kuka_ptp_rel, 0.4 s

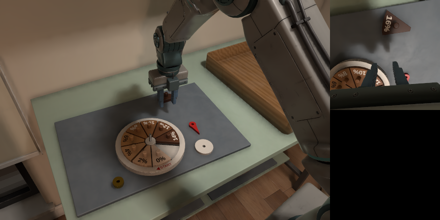R joints -3 45 -13 93 13 43 -2, 611 -58 80, -1 0 -100, -23 -97 0, 34. Torso joints 581. Base. Camera 110 333 639, 58 -44 -69, -59 -81 3

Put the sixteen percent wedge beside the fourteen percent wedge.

PTP_REL {A1 0.87, A2 10.61, A3 -7.03, A4 -18.07, A5 7.35, A6 9.44, A7 25.37}
